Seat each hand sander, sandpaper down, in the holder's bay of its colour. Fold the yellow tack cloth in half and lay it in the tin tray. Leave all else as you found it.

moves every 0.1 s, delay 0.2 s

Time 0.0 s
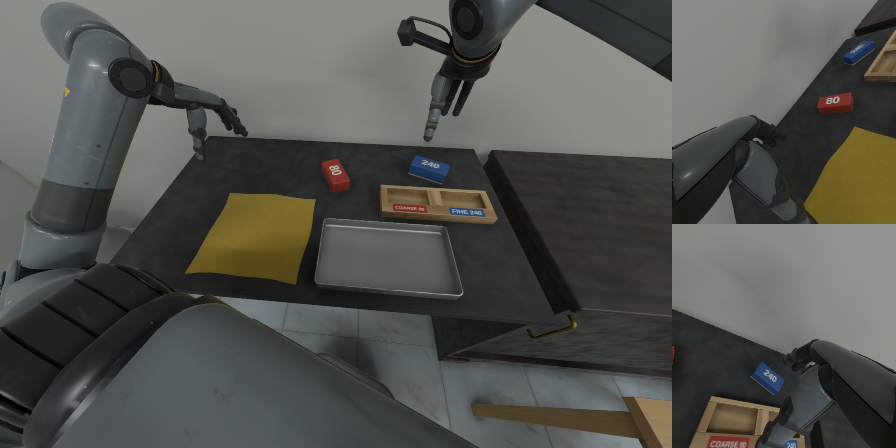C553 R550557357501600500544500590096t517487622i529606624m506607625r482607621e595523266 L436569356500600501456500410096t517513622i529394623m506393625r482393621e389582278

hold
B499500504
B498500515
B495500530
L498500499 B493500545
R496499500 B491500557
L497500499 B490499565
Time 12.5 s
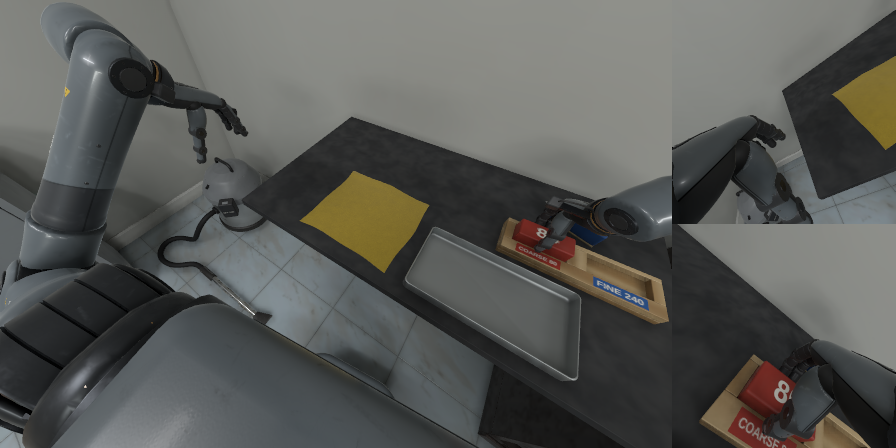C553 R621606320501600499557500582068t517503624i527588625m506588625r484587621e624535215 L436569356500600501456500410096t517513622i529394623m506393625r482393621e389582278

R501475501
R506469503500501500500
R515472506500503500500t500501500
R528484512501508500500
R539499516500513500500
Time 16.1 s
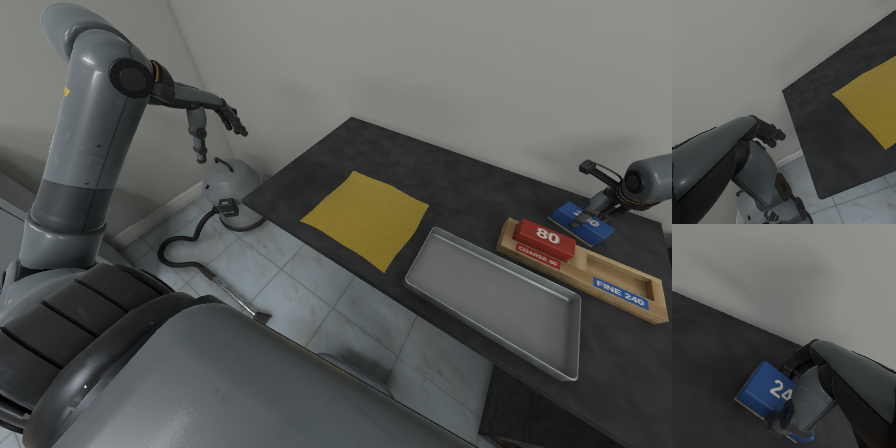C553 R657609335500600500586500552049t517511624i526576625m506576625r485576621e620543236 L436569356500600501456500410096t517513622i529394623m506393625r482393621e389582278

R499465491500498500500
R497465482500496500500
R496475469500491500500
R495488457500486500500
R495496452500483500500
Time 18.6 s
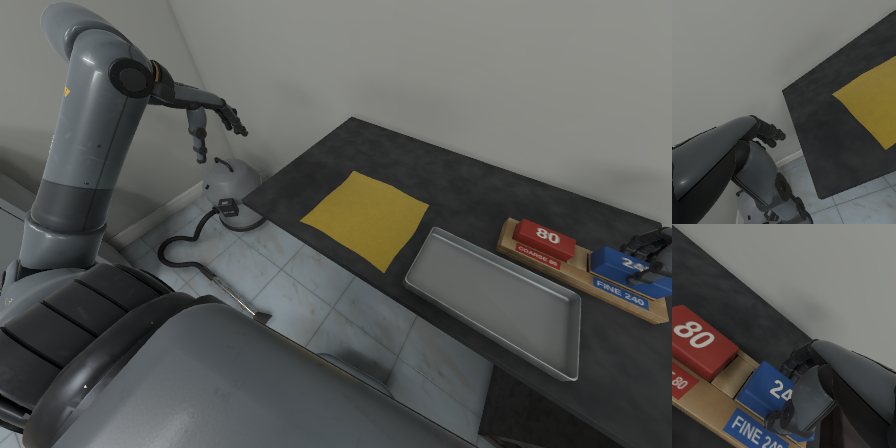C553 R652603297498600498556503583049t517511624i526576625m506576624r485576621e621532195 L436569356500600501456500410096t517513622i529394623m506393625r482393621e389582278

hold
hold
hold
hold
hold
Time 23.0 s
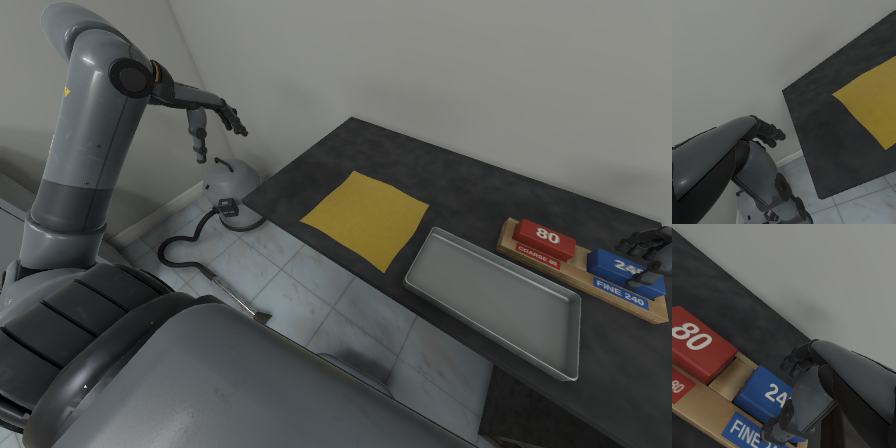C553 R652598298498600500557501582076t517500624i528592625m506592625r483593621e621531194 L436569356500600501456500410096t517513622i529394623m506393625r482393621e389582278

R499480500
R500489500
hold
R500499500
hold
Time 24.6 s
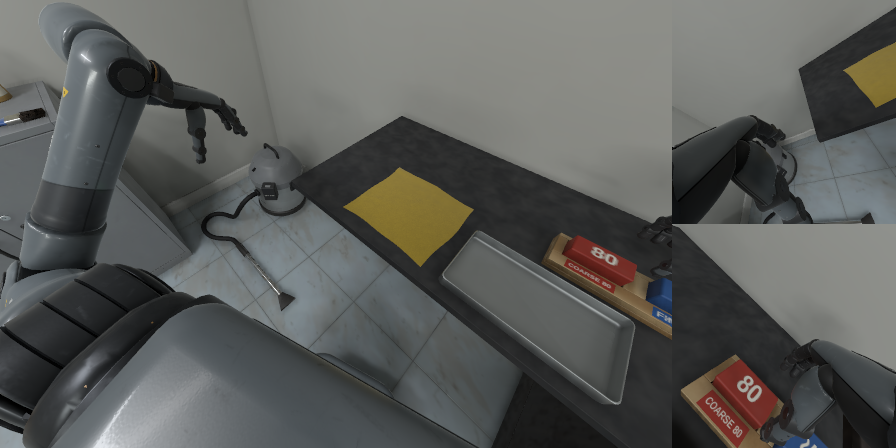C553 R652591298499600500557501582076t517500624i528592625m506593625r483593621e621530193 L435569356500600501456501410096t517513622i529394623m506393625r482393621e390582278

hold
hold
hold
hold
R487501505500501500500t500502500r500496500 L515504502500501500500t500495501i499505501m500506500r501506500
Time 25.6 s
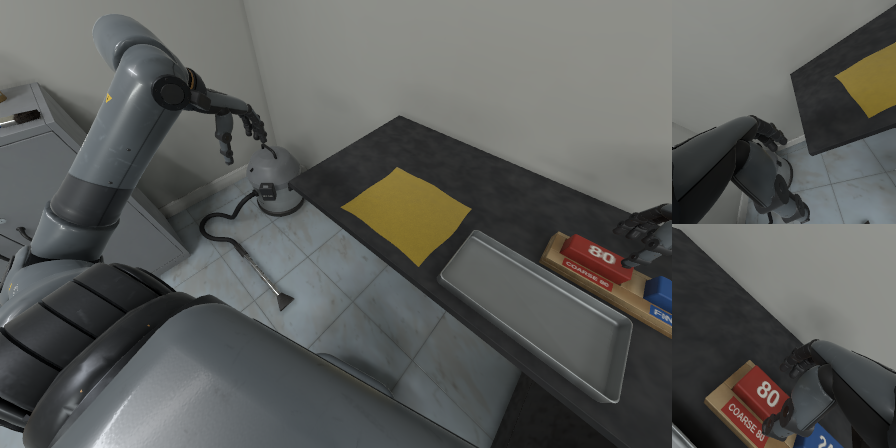C553 R637591304498600499559501580069t517505624i528590625m506591625r484591621e622530197 L452574358499600500451500413079t517501624i528407625m506406625r483406621e390579283

R454502518499503500500 L552515507500506500500t500499500i500503500m500503500r500502500
R455503517499503500500m500502500 L552515506500506500500t500491500i500505500m500504500
R455502518500503500500t500495499 L552515506500505499500t501480498i499510500m500507500
R454502519500503500500e500503536 L552514507500505499500t500500499i500501500m500501500
R454502519499503500500e498503539 L552515507500506499500t500509500i500497500
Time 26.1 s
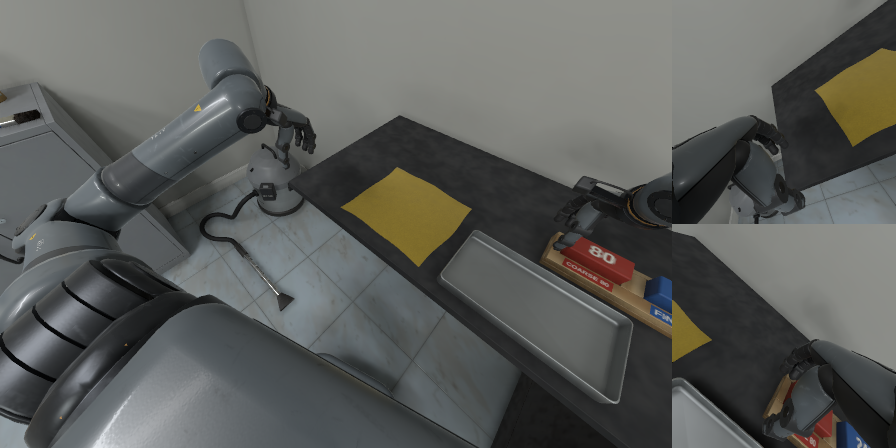C553 R612593314499600499564502576067t517505624i527589625m506589625r484589621e624534211 L481582361498600499442498418058t517487624i527414625m506411625r484410621e396570299

R454502518499503500500 L552515506501506499500t499515500
R455503518499503500500 L552515506501505500500
R455504518500503500500 L552515506500505500500
R456509517500502500500 L551518506500505499500
R459513516500502499500 L548521505500505499500
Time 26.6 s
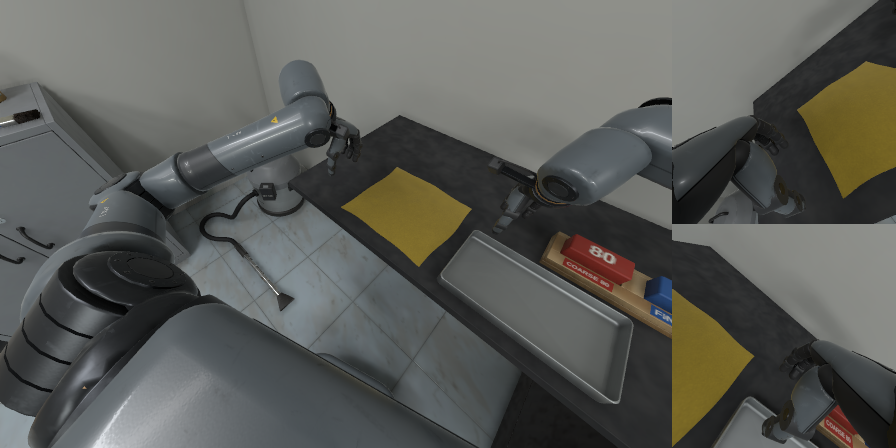C553 R587594325499600498569502572068t517504623i527589625m506589625r484589621e620537234 L508591365497600499434497424067t517495624i527412625m506411625r484410621e415573315

R462517515500503499500 L544524505500505499500
R467520513500503500500 L539525504500505500500
R475519510 L530523503501504500500
R482515506500501500500 L522518502501503499500
R491509503500501500500 L512510501
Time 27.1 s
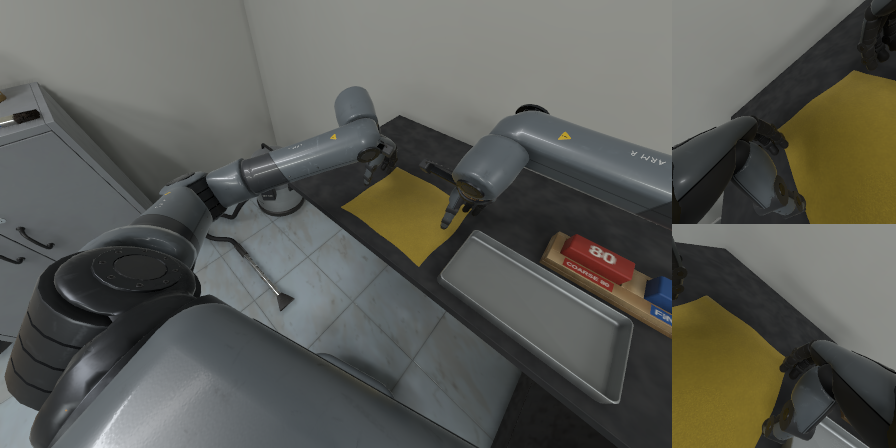C553 R568603332500600497572502569068t517504623i527589625m506589625r484589621e612542252 L530603367496600499428497431068t517495624i527412625m506411625r484410621e432579320

hold
L500500499500500500500
R500499499
hold
hold
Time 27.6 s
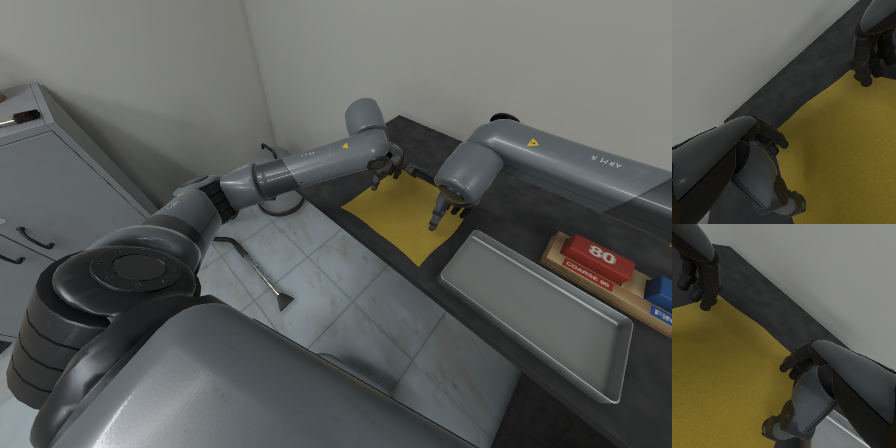C553 R566606333500600497573502568068t517504623i527589625m506589625r484589621e610544255 L533606368497600499427497431068t517495624i527412625m506411625r484410621e435580321

R502510499 L500509499
R503519498 L501519498
R503518499 L501519498
R501513500 L501513499
R500508500 L500508500
R499505500 L500505500
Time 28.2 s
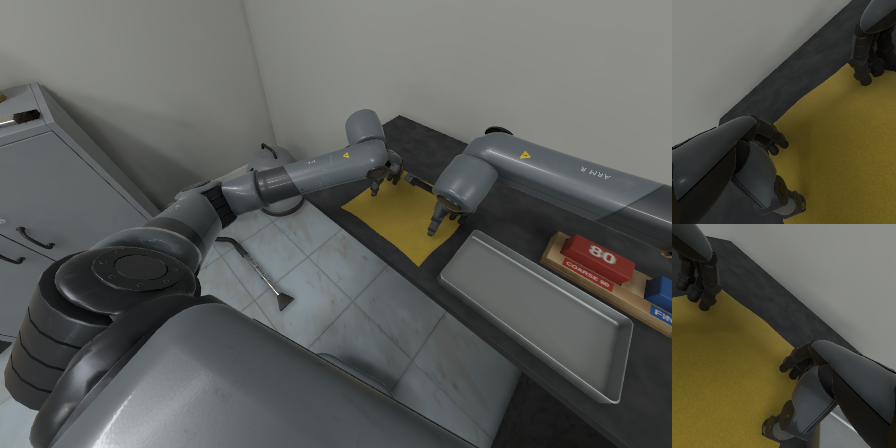C553 R567613333500600497573502568068t517504623i527589625m506589625r484589621e610547254 L534613367497600499427497432068t517495624i527412625m506411625r484410621e434583319

hold
L499503500500500500500
Li500499499
hold
Rt500504500m500497500r500498500 L500503501t500497500i500501500m500503500r500503500
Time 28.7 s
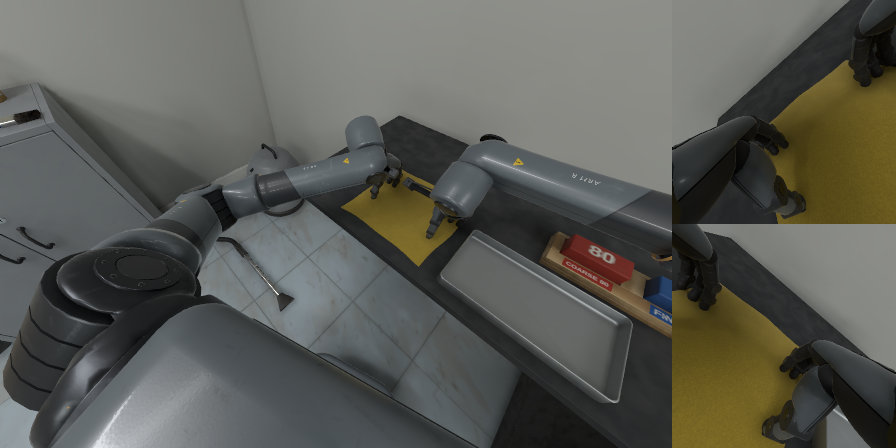C553 R567614333500600498573502568068t517504623i527589625m506589625r484589621e610547255 L534614367498600500427499432068t517495624i527412625m506411624r484410621e434584319

R501502501t500506500i500497499m500495500r500495500 Lt500495500i499506500m500505500r500505500
R501502502500500500500t500506500 L501502502500500500500
R501502502501500499500t500506500i500497499m500495500r500495500 L501502502500500499500t500496500m500505500r500505500
R501502501t500505500i499494500m500495500r500495500 L501502502501500499500t500496500i499506500m500505500r500505500
R500501501501499499500t500504500i499494500m500495500r500495500 Lt500496500m500505500r500505500
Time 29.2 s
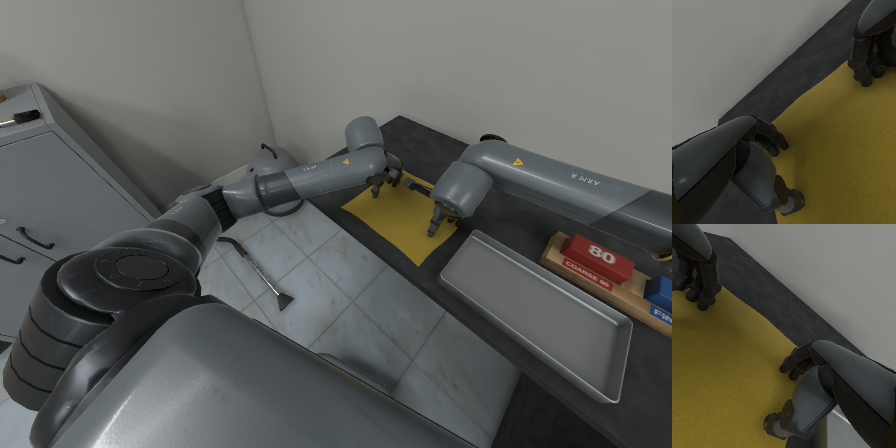C553 R567614334501600499573500568059t517510623i527586624m506586624r484584621e610547255 L534614368499600501427500432059t517491624i527415624m506415624r484415621e434584319

R501501502t500504500i499494500r500495500 L500502502500500499500i499505500m500505500r500505500
R502501502t500504500i500495500m500495500r500495500 L501502503501500499500t500496500i500505500m500505500r500505500
R503502502501501499500i500495500m500495500r500495500 L502502503t500499500i500505500m500505500r500505500
R503502502t500504500i500495500m500495500r500495500 L503502503t500499500i500505500m500505500r500505500
R503502503t501500500i500496500m500495500r500495500 L503503503501500499500t500499500i500505500m500505500r500505500
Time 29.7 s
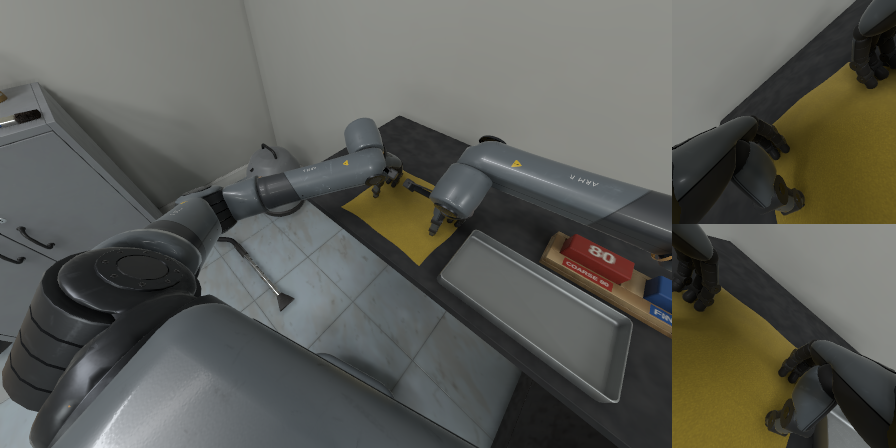C553 R568614334502600500573498569049t517513623i526578624m506579624r485577621e610547255 L535614369500600503427502432053t517492624i526423624m506422624r485423621e435584319

R504502503i500496500m500495500r500495500 L503502503t500499500i500504500m500504500r500505500
R504502503t500501500i500496500m500495500r500495500 L503503503t500498500i500504500m500504500r500505500
R504502503t500502500i500496500m500495500r500495500 Li500504500m500504500r500505500
R503502503i500496500m500495500r500495500 L502502502t500497500i500504500m500504500r500505500
R503502503t500503500i500496500m500496500r500495500 L503502503i500504500m500504500r500505500
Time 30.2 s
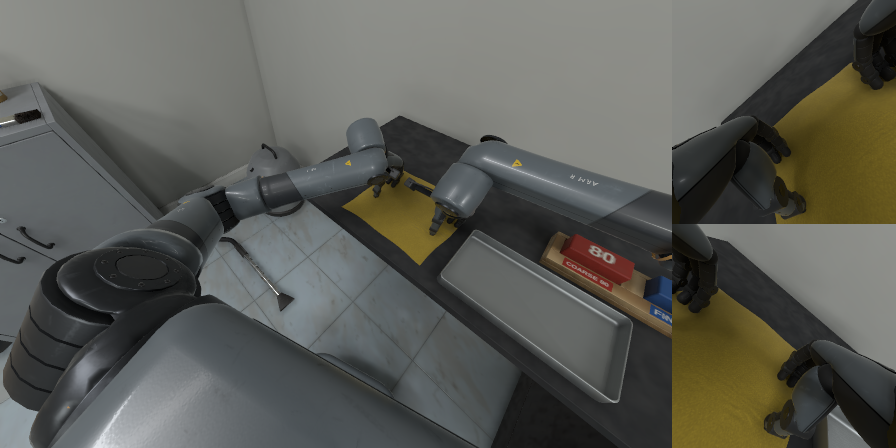C553 R569614335502600500573498568045t517509623i526571624m506571624r486568621e610547255 L536614370501600503427503432051t517497623i526430624m506429624r485432621e436584319

R503502503i500496500m500495500r500495500 L503502503i500504500m500504500r500505500
R504502503i500496500m500496500r500495500 L503502503i500504500m500504500r500505500
Ri500496500m500495500r500495500 L503502503i500504500m500504500r500505500
R503502502i500496500m500495500r500494500 L502502503i500504500m500504500r500505500
R504502503i500496500m500495500r501494500 L502502503i500504500m500504500r500505500
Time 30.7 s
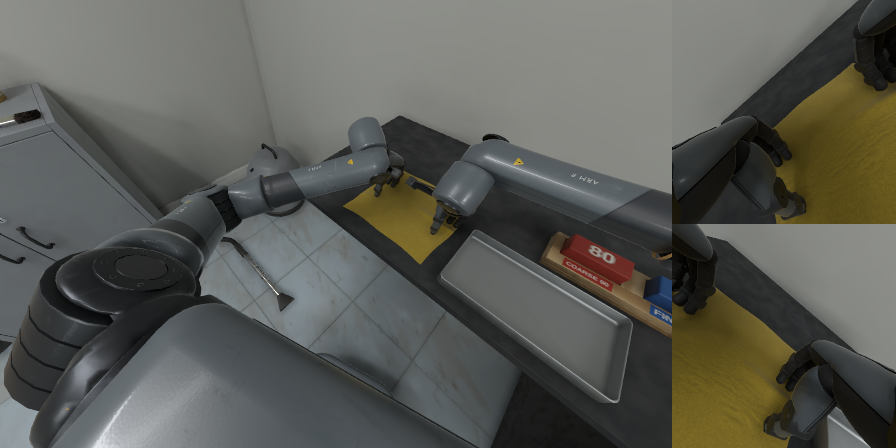C553 R570614336502600500573498568041t516507623i525565624m506565624r486562621e610547255 L538614371501600503427503432045t516497623i525436624m506435624r486438621e437584319

R504502503i500496500m500495500r501494500 L502502503i500504500m500504500r500505500
R503502503i500496500m500495500r501494500 L503502503i500504500m500505500r500505500
R503502503i500496500m500495500r501494500 Li500504500m500505500r500506500
R503502503i500496500m500495500r501494500 L502503502i500504500m500505500r501506500
R503502503i500496500m500495500r500495499 L503503503i500504500m500505500r501506500
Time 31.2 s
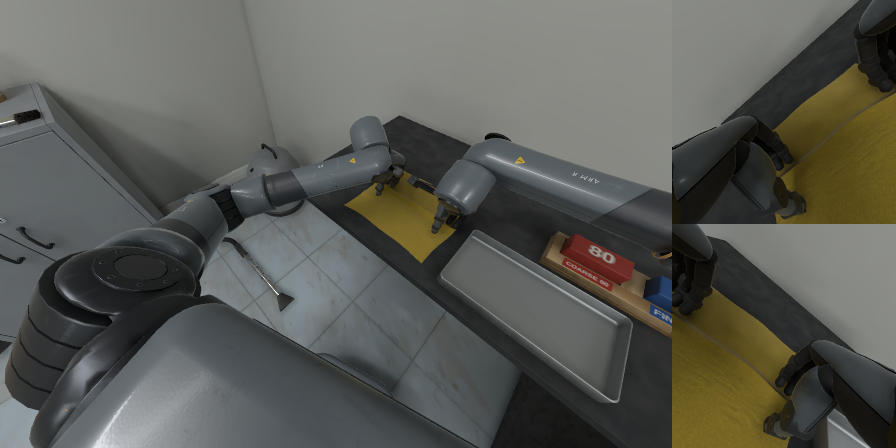C553 R571614337502600500573498568034t516507623i525559624m506556625r487552621e610547255 L538614372501600503427503432038t516496623i524442625m506442624r487447621e438584320

R503502503i500496500m500495500 L503503503i500505500m500505500
R503502503i500496500m500495500 L502503503i500504500m500505500
R503502502i500496500m500495500r500499500 L502503503i500505500m500505500
R503502502i500496500m500496500 L502503503i500505500m500505500
R503502502i500495500 L502503503i500504499m500504500r500501500
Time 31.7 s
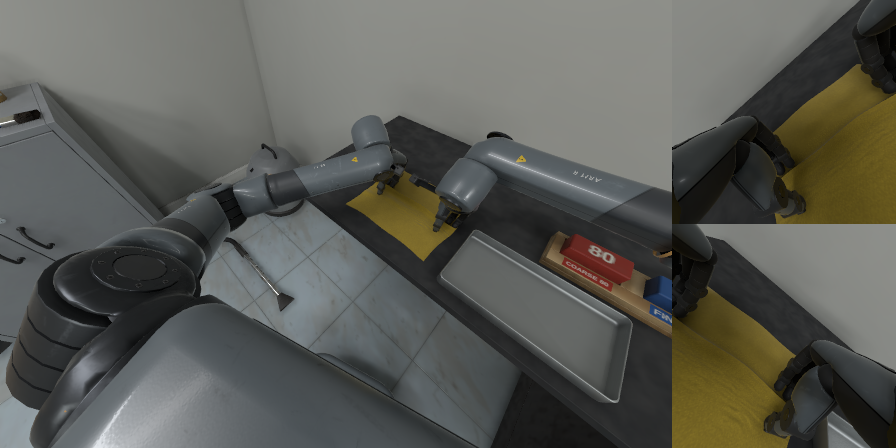C553 R572614338503600500573498568026t516509623i524554625m506550625r487548621e610547255 L540614373501600503427503432031t516496623i524448625m506449625r487452621e439584320

R503502502i500495499 L502503503t501482500i500503499m500502499
R503502502t501515499i500498499m500499499 L502503502t501474498i499507497m500504498
R503502503t501522498i500496497m500497498 L502503503t502468496i499507497m500506497
R503502503t502528496i499493497m500495498 L503503503t502472496i500506497
Rt502524496i499492497 Lt502481496
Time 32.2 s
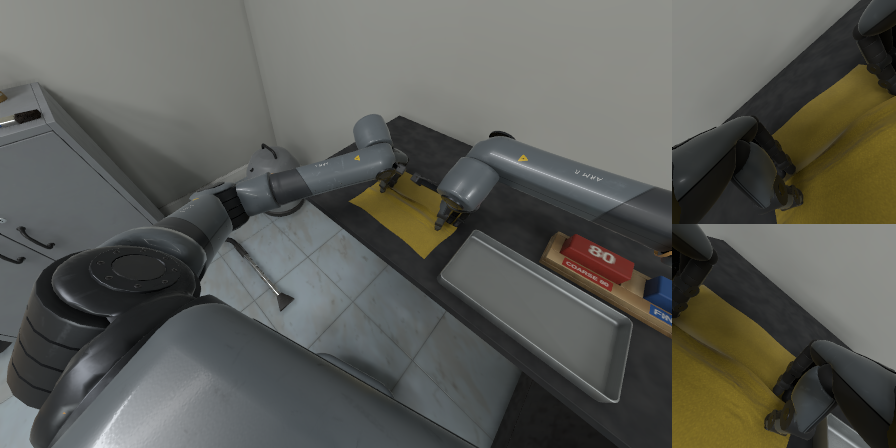C553 R573614339503600500573498568013t517517623i524548623m506546624r487547621e610547255 L541614374501600503427503432005t517479623i523460621m506455623r487453621e441584321

Ri499493498m500497499 Lt501486497
R501502500t501514496i499493497 Lt501488497
Rt501514496i499492497
Rt501515496
Lt501489497
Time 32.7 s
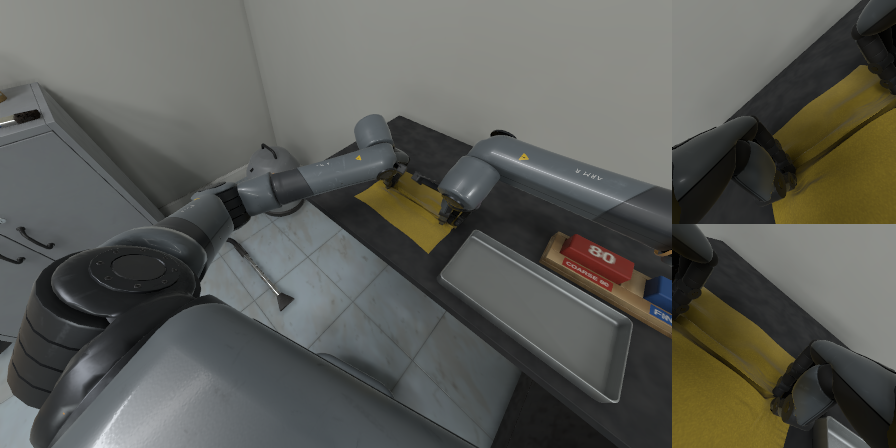C553 R574614340503600501573497568000t518529622i523544623m506544624r487547621e610547255 L541614374501600504427504432000t518469622i523458621m506456622r487453621e441584320

Rt501516496 L499502501
R501500500 L499500501
R501497500 L500497501
R500493499 L500492501
R500488499 L500487501
R501484499t501515495 L499483501t501490497
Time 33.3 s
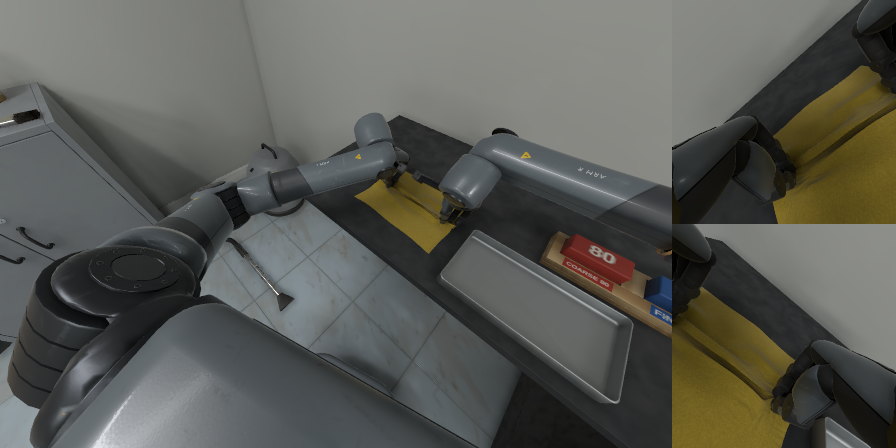C553 R573612339503600500573498568000t517530623i523545623m506545624r487547621e610546255 L541612374501600503427503432000t517468622i523457622m506457622r487453621e441583320

R502484498 L497484502
R501490498 L498491501
hold
R500500500 L501499500i500502498m500497500r500496500
hold
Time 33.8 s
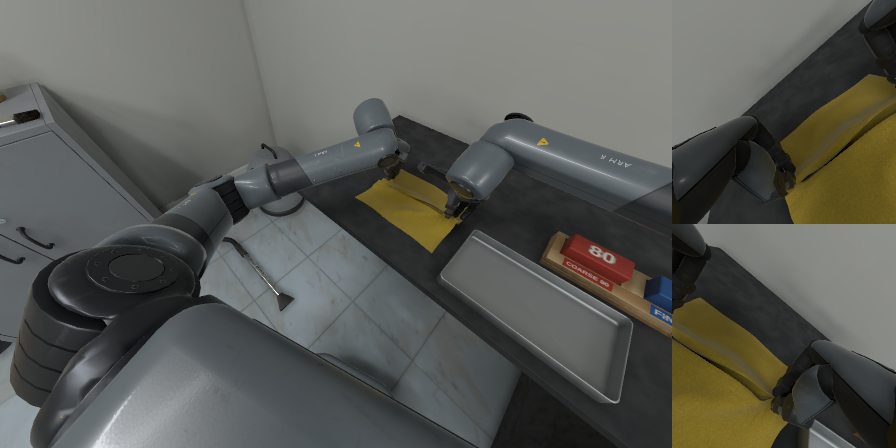C553 R574606339503600500573498568000t517530623i523545623m506545624r487547621e611544254 L540606374501600504427503432000t517467622i523457622m506457622r487453621e441581322

L500500500m500497500
L500500500t501499500i500499500m500497501
L500500499t500502500i500495501m500494502r500496500
L499499498499500501500t500508502i501486503m500486503r499489500
Lt500513502i502477503m500476502r498480500
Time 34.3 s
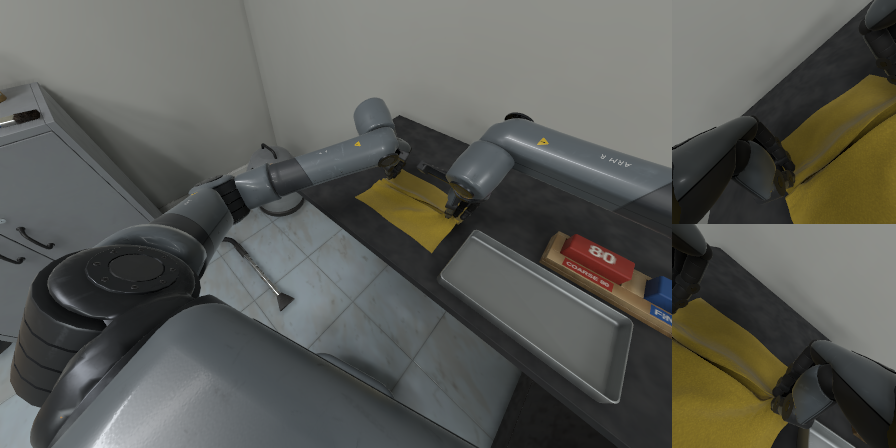C553 R574606339503600500573498568000t517530623i523545623m506545624r487547621e611544254 L540606374501600504427503432000t517467622i523453622m506452623r487448621e441581322

L499499498499500501500t500513502i502477502m500481501
L499500497499500501500i502484500m500486500r499490500
L499500497499500501500m500493500r499494500
R499500500 L499500498499500501500t500501500
L499500498499500501500
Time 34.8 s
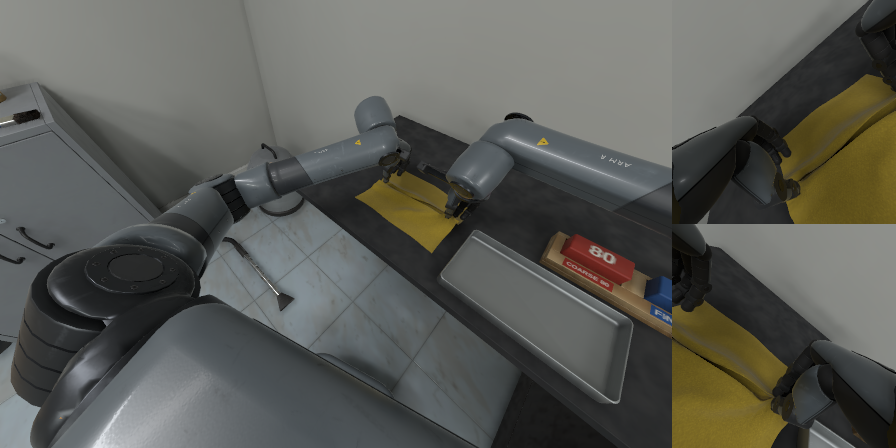C553 R574606339503600500573498568000t517530623i523545623m506545624r487547621e611544254 L540606373499600501427500432037t517480624i526427625m506427625r485428621e441580322

R500501500
L499500498499500501500
R500500500
L500499499
hold
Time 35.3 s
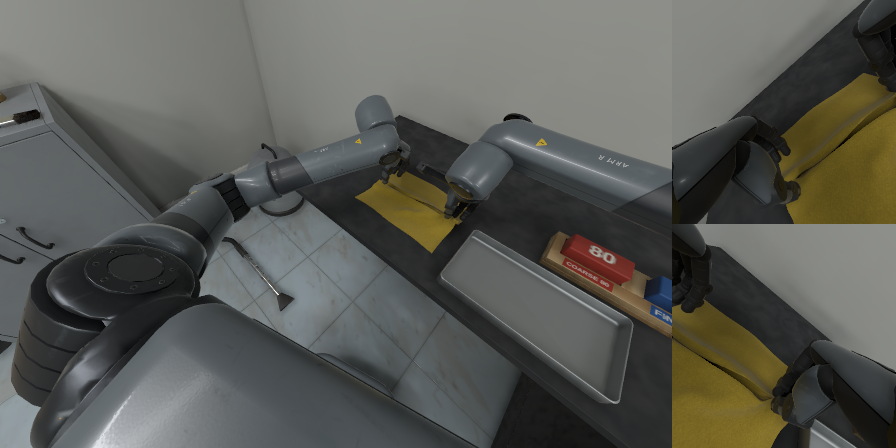C553 R574607339503600500573498568000t517530623i523545623m506545624r487547621e611544254 L539606372497600500427498432038t517481624i526426625m506426625r485426621e441580322

hold
L499510499
L499520499
L500519499
L500513500
R500500500 L500508500
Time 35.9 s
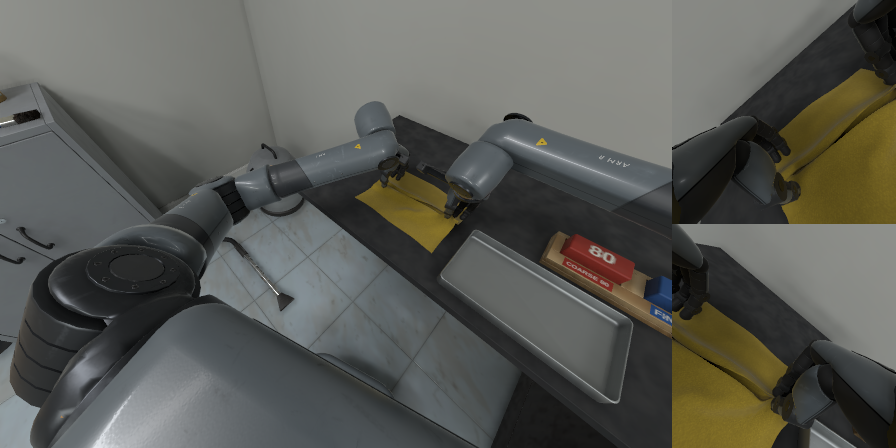C553 R574607339503600500573498568000t517530623i523545623m506545624r487547621e611544254 L539611372497600500427498432038t517481624i526426625m506426625r485426621e441582321

L500505500
L499504500499500501500
L499504499499500501500
hold
hold
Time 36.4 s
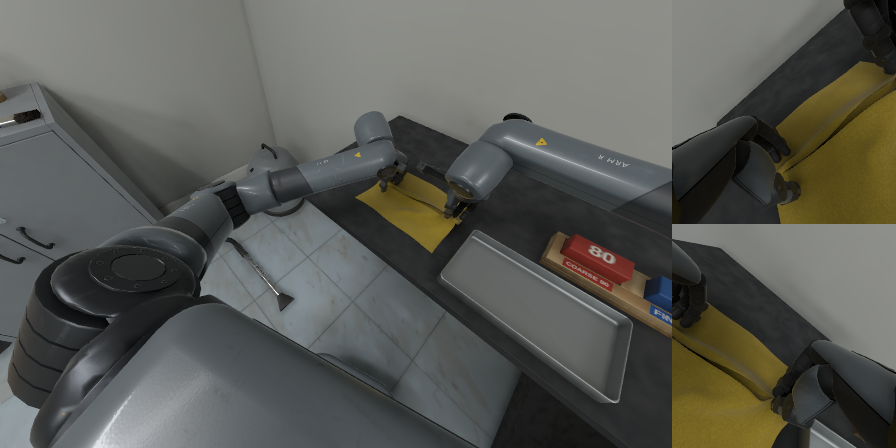C553 R574607339503600501573498568000t517530623i523545623m506545624r487547621e611544254 L539614372498600500427498432038t517481624i526426625m506426625r485426621e441583321

L500503500t500496500i500502500m500503500r500503500
L501503501500500500500t500494500i500505500m500505500r501506500
L502503502501500499500t500494500
Lt500495500i500504500m500505500r501506500
L501503501500500500500t500496500i500504500m500505500r501506500
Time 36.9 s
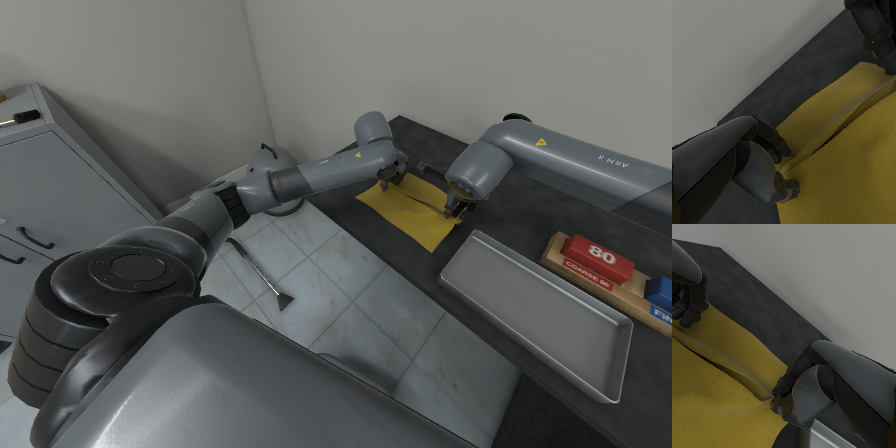C553 R574607339503600500573498568000t517530623i523545623m506545624r487547621e611544254 L540614373499600501427500432028t517475624i526430624m506430624r485431621e441583320

L501503502501500500500t500496500i500504500m500505500r501506500
L502503502501500499500t500495500i500504500m500505500r501506500
L502503502t500494500i500505500m500505500r501506500
L502504503t500492499i500505500m500505500r501506500
L502504503t500490499i500505500m500505500r501506499
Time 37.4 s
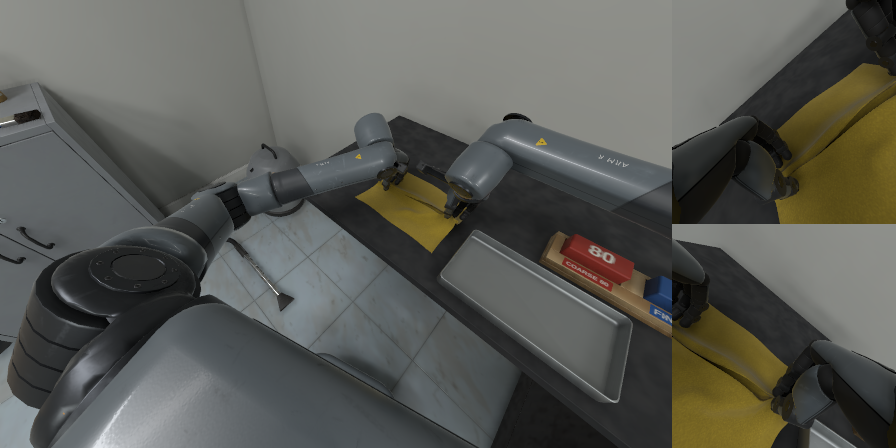C553 R574607339503600501573497568000t517530623i523545623m506545624r487547621e611544254 L541613373500600502427502432022t517476625i525436625m506438625r486440622e441584321

L502504503501500500500t500489499i500505500m500505500r501506499
L503504504t500489499i500505500m500505500r501506500
L503504504t501489499i500505500m500505500
L503504503t501488499i500505500m500505500r500505500
L502504503t501488499i500505500m500505500r500504500
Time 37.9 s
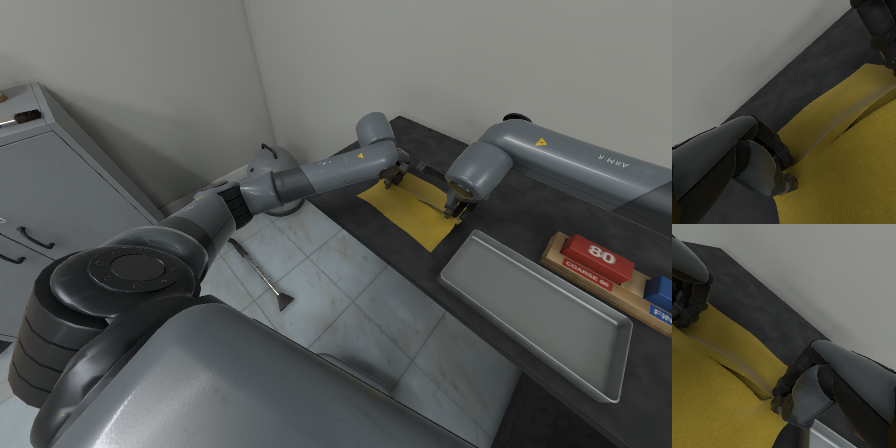C553 R574607339503600501573497568000t517530623i523545623m506545624r487547621e611544254 L542613375500600503427502432011t516471625i524443625m506444625r487448621e443583321

L502505503t501487498i499505500m500506500
L503505503t501486498i499506500m500506500
L503505504t501490498i499506499
L503505504t502483496m500503498
Lt502474492i499509496m500505497
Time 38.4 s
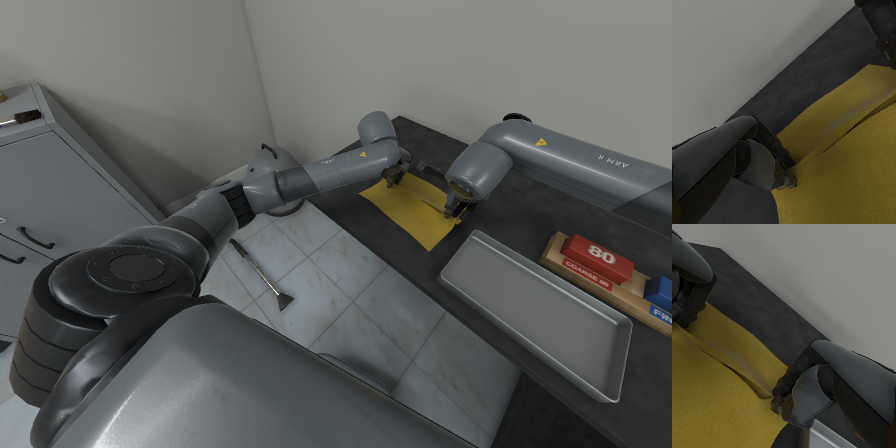C553 R574607339503600501573497568000t517530623i523545623m506545624r487547621e611544254 L543613376500600503427502432002t516469626i524449625m506452625r487452621e444583321

L501505503t503468489i499511495m500506496
L501505503m500506497
L501505502
hold
hold
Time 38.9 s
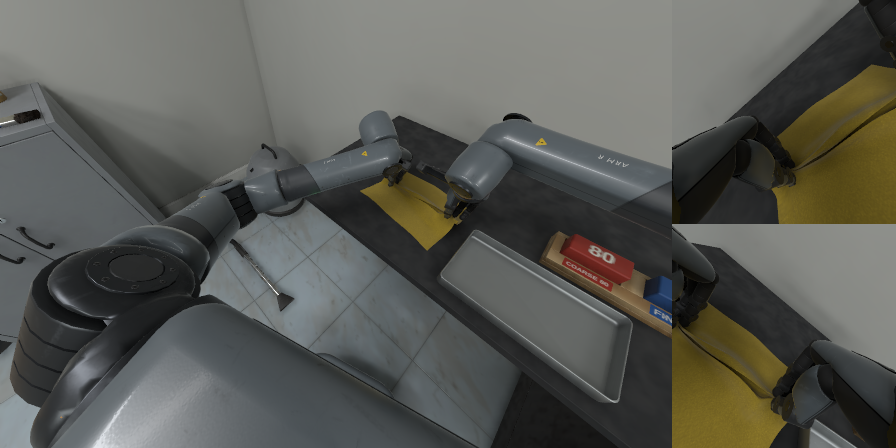C553 R574607339503600501573497568000t517530623i523545623m506545624r487547621e611544254 L543613376500600503427502432000t515466626i524450624m506451625r487452621e445583321

hold
L500502501
L500499501
L500494501
L500488501
L497484504
L494484506
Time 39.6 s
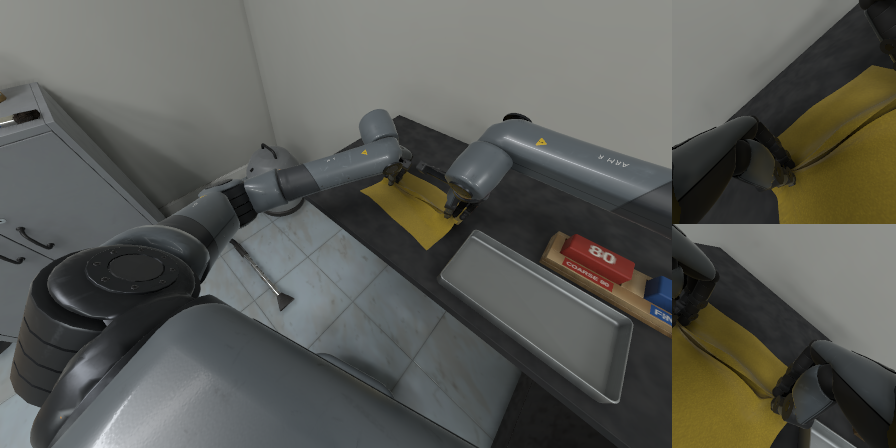C553 R574607339503600500573498568000t517530623i523545623m506545624r487547621e611544254 L543611376500600503427502432000t515465626i524450624m506451625r487452621e444582321

L496490505
hold
hold
hold
hold
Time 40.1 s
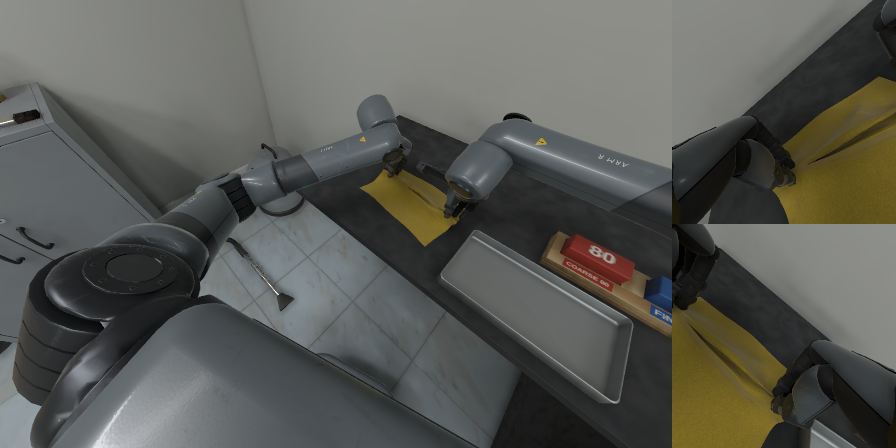C553 R574607339503600501573498568000t517530623i523545623m506545624r487547621e611544254 L542606378500600503427502432000t516465626i524450624m506450625r487452621e444580323

R500498499 L499498500
R500486500 L500486500
R499473501 L501472499
R498464501 L501463498
R498460502 L501460497
R499460501 L501459498e505481508
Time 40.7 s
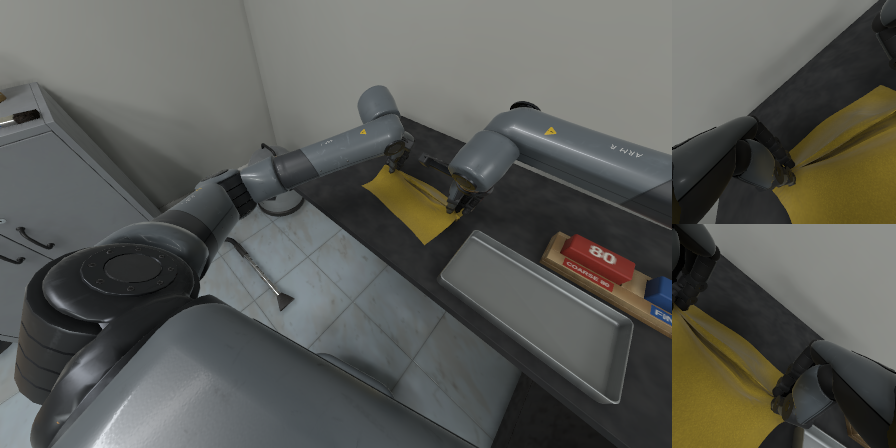C553 R573599339503600501573498568000t517530623i523545623m506545624r487547621e611539254 L542598377500600503427502432000t515465626i524450624m506450625r487452621e445576324

R500461501 L501461499e505480508
R500466500 L500465500
R500473500 L500473500
R500485500 L500485500
R500495500
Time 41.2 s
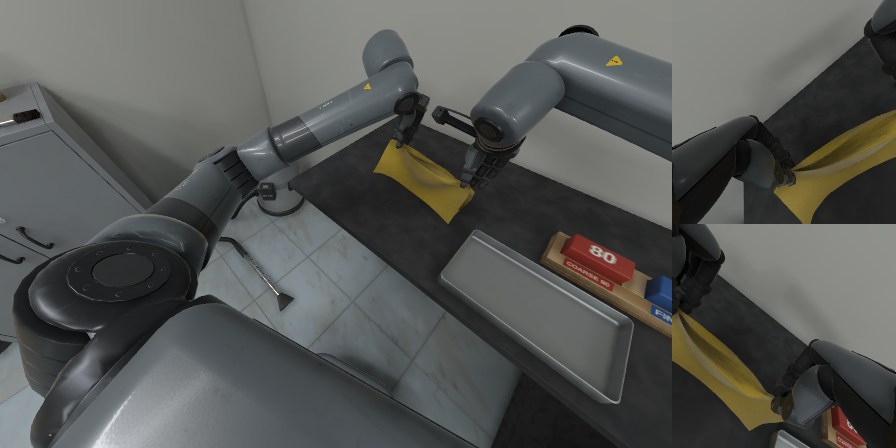C553 R573578340503600501573498568000t517530623i523545623m506545624r487547621e610531253 L542577377500600503427502432000t515465626i524450624m506450625r487452621e448567328

hold
hold
hold
B499500498
B495500489
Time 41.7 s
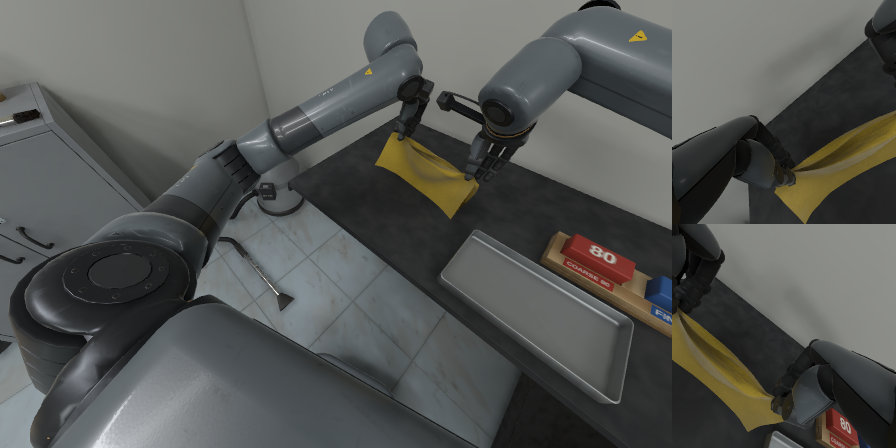C553 R573576340503600500573498568000t517530623i523545623m506545624r487547621e610531253 L542575377500600503427502432000t515465626i524450624m506450625r487452621e448566328

B487500474
R501499498 L501498498 B479501456
R502498495 L502497496 B473501443
L503497496 B469502437
B468502437
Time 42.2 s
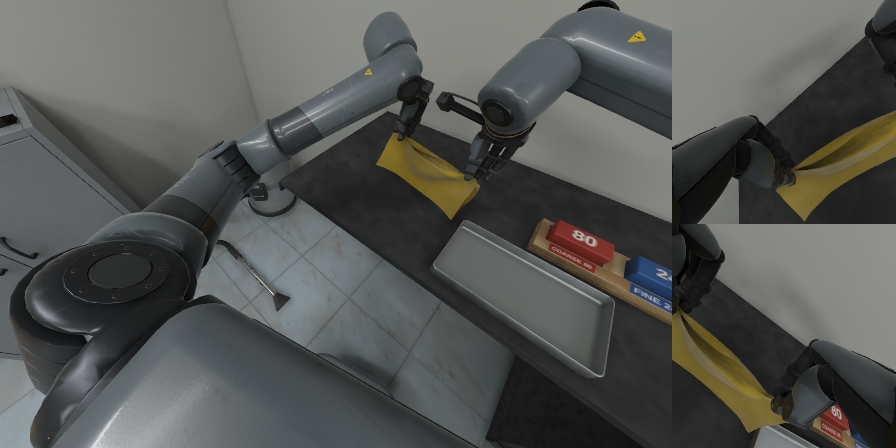C553 R573576340503600500573498568000t517530623i523545623m506545624r487547621e610531252 L543575377500600503427502432000t515465626i524450625m506450625r487452621e449566328

B470502441
B474501451
B480501463
R499500502 L498501501 B489500478
R499501503 L498501502
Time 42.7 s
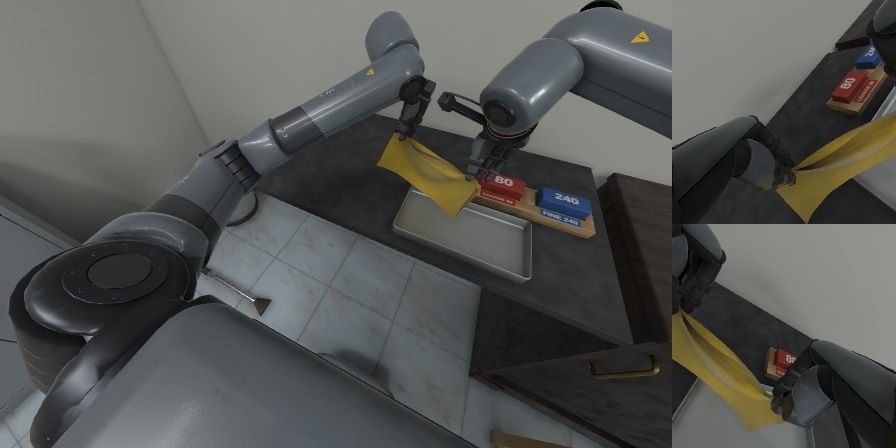C553 R573576340503600501573498568000t517530623i523545623m506545624r487547621e610531251 L543575377500600503427502432000t516465626i524450625m506450625r487452621e450566329

L498502504499500499500
R499501503
hold
hold
hold
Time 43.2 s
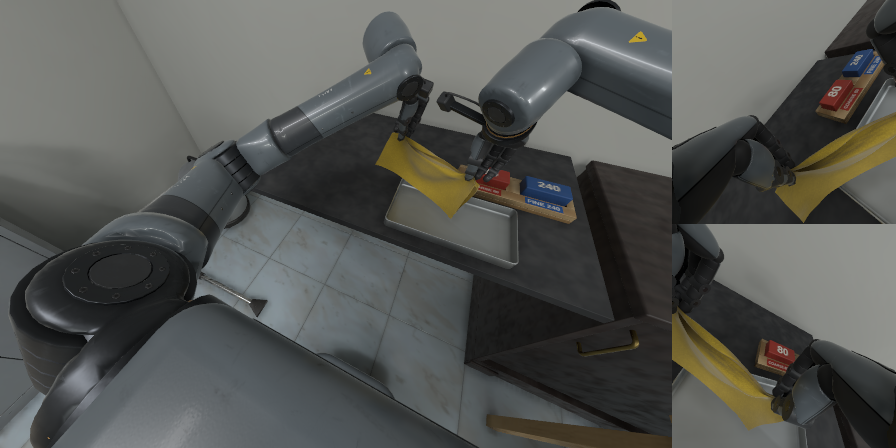C553 R573576340503600500573498568000t517530623i523545623m506545624r487547621e610531252 L542576377501600502427502431000t516465626i524450625m506450625r487452621e448567328

hold
hold
hold
R500500499 L500499499
hold
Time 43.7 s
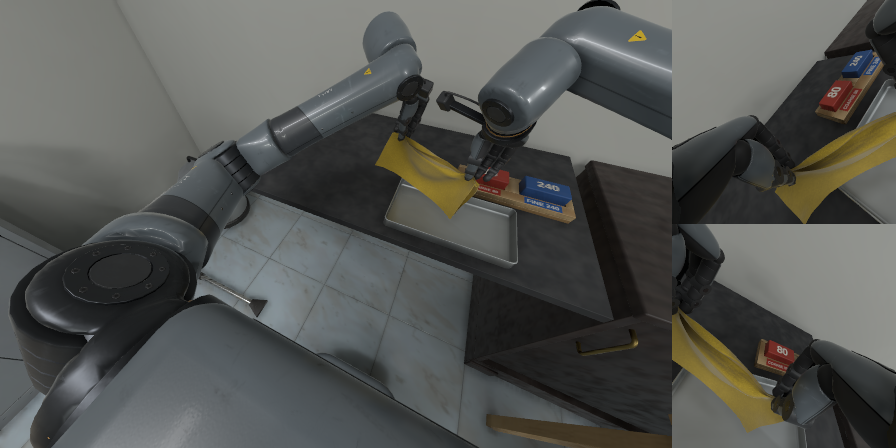C553 R573576340503600500573498568000t517530623i523545623m506545624r487547621e610531253 L542575377501600503427502432000t516465626i524450625m506450625r487452621e448567328

R500500500 L500500500
R501500495500498500500 L499501493500498500500
R503501484500495500500 L498501478500495500500
R506501473500492500500 L497501463500492501500
R508501465500489501500 L496501452500489501500
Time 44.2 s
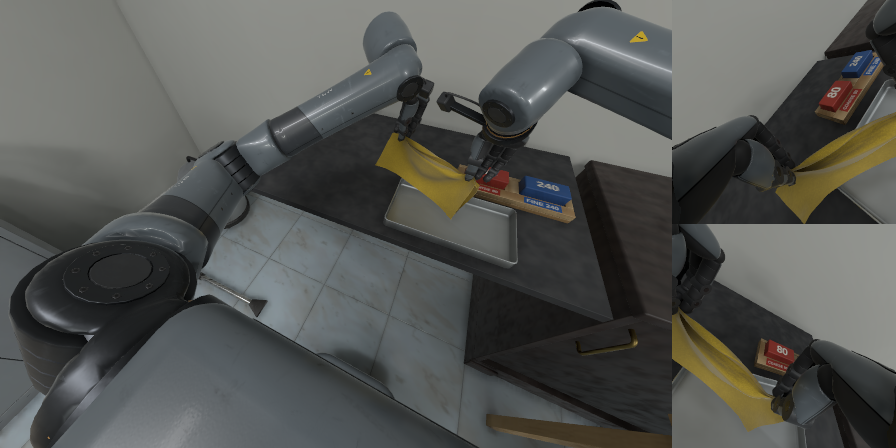C553 R573576338503600500571498570000t517530623i523545623m506545624r487547621e612531249 L542576374501600503429502430000t516465626i524450625m506450625r487452621e447568327

R509502462499488501500 L496502447499488501500
R509502462499488500500 L496503446499488501500
R508503462499488500500 L496502447499488501500e505504499
R508503462499488501500 L496502445499487501500e506493503
R509504464499488501500 L498503446499487501500e505478508
